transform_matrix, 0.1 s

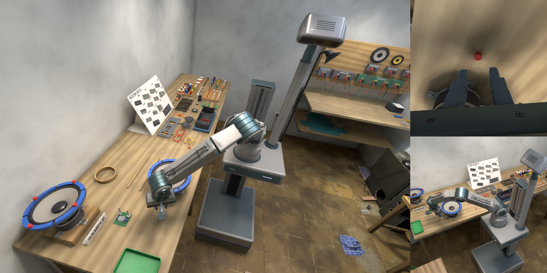R 512 -349 71, -18 -10 -98, 50 -87 0, 28. Base. Camera 944 -131 848, -78 -11 -62, -22 97 10
matrix: 0.849 0.497 -0.180 0.512 0.487 -0.868 -0.101 -0.349 -0.206 -0.002 -0.978 0.071; gripper: 0.028
base: 0.000 0.000 0.000

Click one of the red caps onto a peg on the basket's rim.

matrix: 0.848 0.500 -0.177 0.512 0.490 -0.866 -0.101 -0.349 -0.204 -0.001 -0.979 0.056
